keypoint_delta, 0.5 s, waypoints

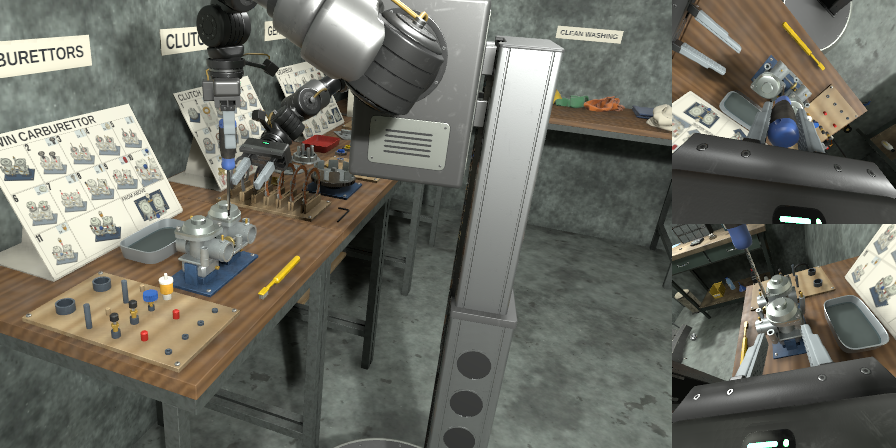R -174 420 1186, -33 42 -84, -93 0 37, 48. L -188 290 1055, 4 100 1, 17 0 -99, 33. Base. Camera 1428, 3 40 92, 100 -6 0

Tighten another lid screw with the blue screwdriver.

R500499500500502502500502501 L501501500504500552484501463 B500500500
